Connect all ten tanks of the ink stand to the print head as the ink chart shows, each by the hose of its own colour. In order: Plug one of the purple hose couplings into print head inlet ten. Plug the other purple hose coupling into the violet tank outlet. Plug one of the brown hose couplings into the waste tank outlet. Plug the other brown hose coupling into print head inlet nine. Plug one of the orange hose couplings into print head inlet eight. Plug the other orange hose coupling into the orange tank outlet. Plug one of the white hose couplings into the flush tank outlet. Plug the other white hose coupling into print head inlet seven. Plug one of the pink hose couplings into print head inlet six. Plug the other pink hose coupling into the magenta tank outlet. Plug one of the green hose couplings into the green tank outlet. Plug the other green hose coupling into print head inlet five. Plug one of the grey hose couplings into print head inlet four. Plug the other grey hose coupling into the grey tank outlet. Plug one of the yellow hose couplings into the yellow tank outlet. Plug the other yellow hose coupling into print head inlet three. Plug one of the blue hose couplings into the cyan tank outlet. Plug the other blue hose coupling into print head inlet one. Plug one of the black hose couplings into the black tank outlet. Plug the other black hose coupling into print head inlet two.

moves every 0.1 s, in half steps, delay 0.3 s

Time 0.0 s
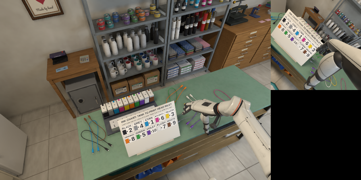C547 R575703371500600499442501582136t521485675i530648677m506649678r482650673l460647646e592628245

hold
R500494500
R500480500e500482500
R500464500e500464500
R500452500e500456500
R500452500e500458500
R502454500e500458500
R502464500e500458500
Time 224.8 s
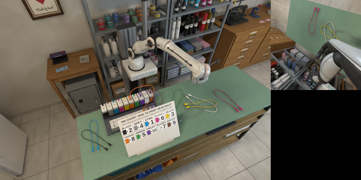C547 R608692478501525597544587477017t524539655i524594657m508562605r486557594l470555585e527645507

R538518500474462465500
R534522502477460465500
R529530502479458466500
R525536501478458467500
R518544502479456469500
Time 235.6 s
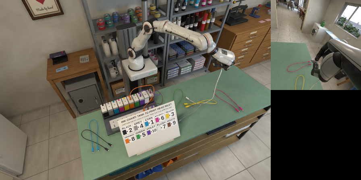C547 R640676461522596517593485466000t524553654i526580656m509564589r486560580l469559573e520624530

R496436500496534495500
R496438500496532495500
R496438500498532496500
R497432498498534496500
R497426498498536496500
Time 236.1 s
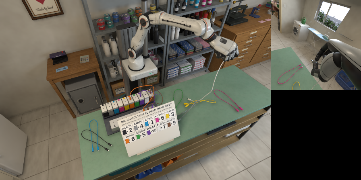C547 R640658460532595507574479436000t524553654i526580656m509564589r486560580l469559573e514618540

R497422501498536496500
R496422500498532496500
R497426498498530496500
R498434496498524496500
R498444499498518499500
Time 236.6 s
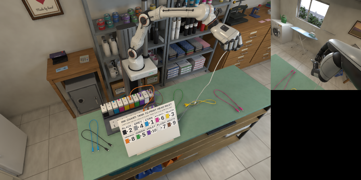C547 R640640458536593495549476416000t524553654i526580656m509564589r486560580l469559573e514617544

R498454499498514499500
R498462499498512499500
R497474501
R497486501499502502500
hold
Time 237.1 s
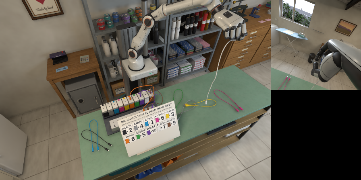C547 R640624457537592486530474408000t524553654i526580656m509564589r486560580l469559572e522620543

R496498502500500500500
hold
hold
hold
hold
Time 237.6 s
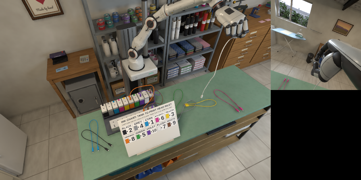C547 R640621456536592485527474407000t524553654i526580656m509564589r486560580l469559573e525622541

hold
hold
hold
hold
hold
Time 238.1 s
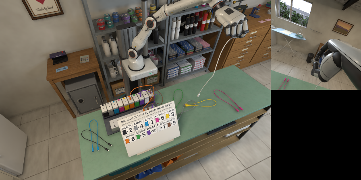C547 R640621457536592485527474407000t524553654i526580656m509564589r486560580l469559572e525622542

hold
hold
hold
hold
hold
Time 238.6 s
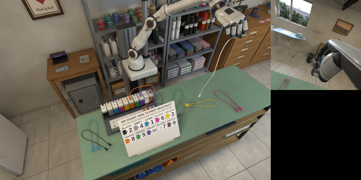C547 R640621457536592485527474407000t524553654i526580656m509564589r486560580l469559572e525622542

hold
hold
Rt504522487i504480488r500501499
hold
hold
